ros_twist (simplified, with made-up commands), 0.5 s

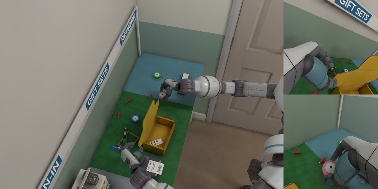R 840 -144 117, 36 28 -89, 61 -79 -1, 32, tips 21 22 153, 22 92 155, 9 56 78. L 811 322 190, 5 -83 -56, -100 -5 -2, 34, tips 22 -31 153, 30 -85 155, 6 -85 154. Camera 378 974 1686, 30 -53 -79, -90 -43 -5

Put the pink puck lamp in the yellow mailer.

right_twist: {linear: {x: -0.087, y: 0.130, z: 0.057}, angular: {x: 0.02, y: -0.05, z: -0.15}}
right_gripper: {position: 0.016}
right_thumb: {thumb_x: 0.000, thumb_y: 0.000, thumb_z: 0.000}
right_index: {index_x: 0.000, index_y: 0.000, index_z: 0.000}
right_middle: {middle_x: 0.000, middle_y: 0.000, middle_z: 0.000}
left_twist: {linear: {x: 0.000, y: 0.000, z: 0.000}, angular: {x: 0.00, y: 0.00, z: 0.00}}
left_gripper: {position: 0.034}
left_thumb: {thumb_x: 0.000, thumb_y: 0.000, thumb_z: 0.000}
left_index: {index_x: 0.000, index_y: 0.000, index_z: 0.000}
left_middle: {middle_x: 0.000, middle_y: 0.000, middle_z: 0.000}
